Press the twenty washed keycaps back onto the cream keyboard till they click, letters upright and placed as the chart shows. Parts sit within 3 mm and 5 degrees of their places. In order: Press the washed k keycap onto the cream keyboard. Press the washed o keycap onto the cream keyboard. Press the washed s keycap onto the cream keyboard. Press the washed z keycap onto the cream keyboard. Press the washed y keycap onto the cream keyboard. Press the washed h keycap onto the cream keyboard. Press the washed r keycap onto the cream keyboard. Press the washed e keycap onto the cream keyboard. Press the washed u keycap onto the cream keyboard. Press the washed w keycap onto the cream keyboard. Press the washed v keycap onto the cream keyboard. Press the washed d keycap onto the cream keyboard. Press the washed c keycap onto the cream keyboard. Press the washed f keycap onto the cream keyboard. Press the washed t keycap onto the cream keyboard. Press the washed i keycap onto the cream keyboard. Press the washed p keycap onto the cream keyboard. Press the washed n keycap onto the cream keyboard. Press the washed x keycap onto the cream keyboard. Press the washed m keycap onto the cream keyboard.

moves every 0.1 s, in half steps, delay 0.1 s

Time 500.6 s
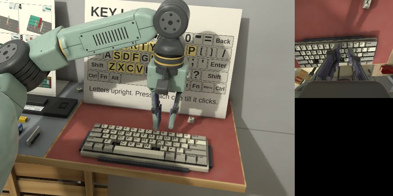C530 R516599403500600500597500475021e432571407

R573502590503516498500
R564504577503512498500
R549508559504510499500
R533512540
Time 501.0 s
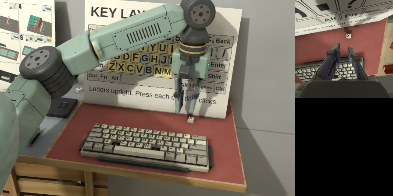C530 R530600420500600500594500465021e448573403

R518510522503504498500
hold
hold
hold
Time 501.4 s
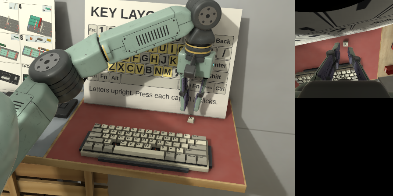C530 R532601423501600501593500464021e450573402

R504506499
R507516500
R508524497
R506528498
